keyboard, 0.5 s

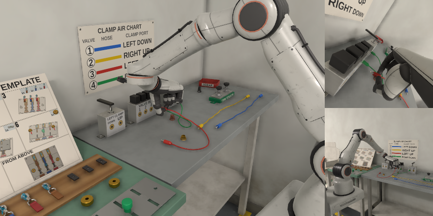R 16 432 1034, 14 96 25, 53 -28 80, 0, tips 24 51 154, 27 78 156, 9 64 89, -14 61 80, -31 60 72. Base. Camera 479, 0 38 93, 100 0 0

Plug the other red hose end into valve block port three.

> a24 f17 w22 e10 thumb 1 0 0
